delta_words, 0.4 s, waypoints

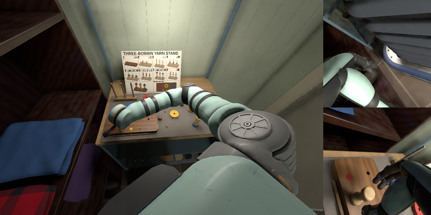R -201 516 300, 0 100 0, -60 0 80, 41, tips 10 12 104, 18 67 105, 3 65 105. L -211 969 -208, 4 96 -28, 13 -28 -95, 81, tips 13 10 103, 18 -89 104, 3 -90 105. Base. Head -36 48. Camera 1435, 3 77 63, 100 -4 0

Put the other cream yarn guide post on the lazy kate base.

R right 49 up 21 away 35 cw 3 open 3t503499501i500501500m501503500 L right 0t500500500 B500500500
